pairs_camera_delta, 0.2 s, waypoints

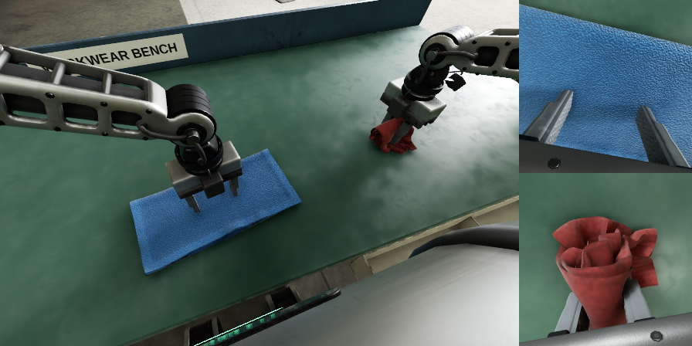R 325 -96 567, 0 58 81, 45 73 -52, 29. L -89 49 457, 0 58 82, 89 -37 26, 71. Base. Head -20 54. Camera 643, 0 -58 -81

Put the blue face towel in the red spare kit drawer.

R: position x=+0 y=+0 z=+1 rotation rx=+0.0 ry=+0.0 rz=+0.1 grip=-1 | L: position x=+0 y=+2 z=+2
